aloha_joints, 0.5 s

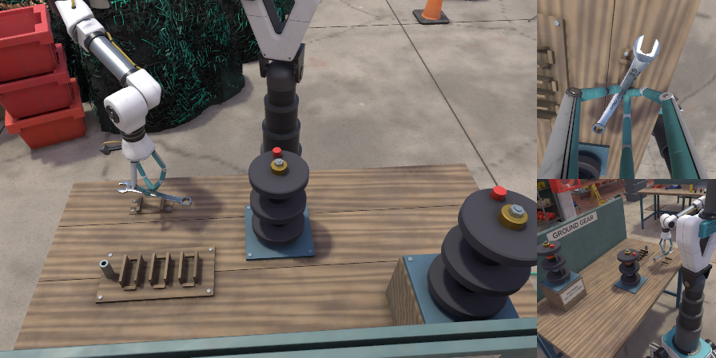R joints 94 58 -120 121 75 -66 -114, 478 -268 88, 0 0 -100, -100 0 0, 7, tips 0 -18 198, 2 4 198, -5 4 198. Torso joints 391. Base. Camera 1139 295 971, -65 -20 -73, -29 96 -1
[1.636, 1.014, -2.097, 2.114, 1.316, -1.150, -1.987, 0.04, 0.000, -0.018, 0.198, 0.002, 0.004, 0.198, -0.005, 0.004, 0.198, 0.391, 0.000, 0.000, 0.000]

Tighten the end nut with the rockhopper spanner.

[1.679, 0.905, -1.960, 2.162, 1.423, -1.279, -1.086, 0.18, 0.000, 0.007, 0.189, -0.027, -0.016, 0.180, 0.024, -0.014, 0.181, 0.394, 0.000, 0.000, 0.000]
